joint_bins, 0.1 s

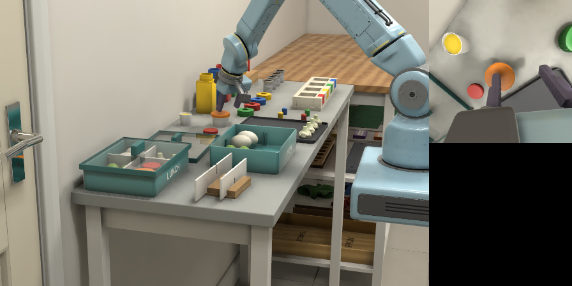R joints 14 40 -11 104 11 17 -8, 598 -222 55, 33 -19 -93, -51 -86 -1, 60. Torso joints 520. Base. Camera 54 1686 516, 27 -92 -28, -96 -28 0

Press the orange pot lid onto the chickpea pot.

128 130 129 128 129 126 129 212 128 128 128 128
